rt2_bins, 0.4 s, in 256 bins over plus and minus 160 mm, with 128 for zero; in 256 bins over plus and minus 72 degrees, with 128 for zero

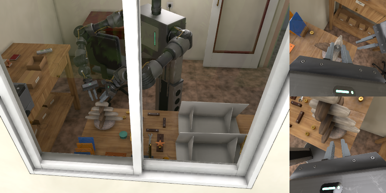R 514 -153 144, 13 60 -79, 98 -21 0, 21. L 529 -23 227, 58 -37 -73, -54 -84 0, 23. Base. Camera 1187 1139 1323, -52 -57 -64, -74 68 -1

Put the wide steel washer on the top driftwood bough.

0 128 128 128 128 128 128 206 129 128 121 128 128 128 212 128 128 128
